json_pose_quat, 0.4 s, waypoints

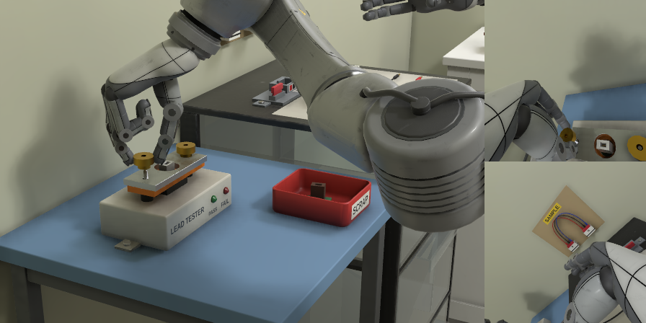R 611 -289 230, 34 93 -11, 92 -35 -14, 104, tips 9 -10 133, 25 112 135, 7 113 135, -11 113 131. L 810 203 107, 0 0 -100, -88 -48 0, 10, tips 15 -32 134, 17 -67 135, 7 -49 68, -11 -47 60. Camera 343 1008 443, 36 -86 -35, -92 -38 -1
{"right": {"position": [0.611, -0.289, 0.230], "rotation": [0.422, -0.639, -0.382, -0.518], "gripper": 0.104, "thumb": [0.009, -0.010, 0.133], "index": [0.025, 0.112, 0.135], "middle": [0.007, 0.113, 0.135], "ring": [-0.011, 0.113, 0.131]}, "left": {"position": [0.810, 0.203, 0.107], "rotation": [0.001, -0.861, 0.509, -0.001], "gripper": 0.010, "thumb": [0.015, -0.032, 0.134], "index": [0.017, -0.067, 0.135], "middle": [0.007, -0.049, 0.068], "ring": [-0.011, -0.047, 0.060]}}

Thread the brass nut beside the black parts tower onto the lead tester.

{"left": {"position": [0.809, 0.201, 0.103], "rotation": [0.002, -0.860, 0.510, -0.001], "gripper": 0.000, "thumb": [0.017, -0.047, 0.130], "index": [0.019, -0.055, 0.131], "middle": [0.007, -0.048, 0.068], "ring": [-0.011, -0.046, 0.061]}}
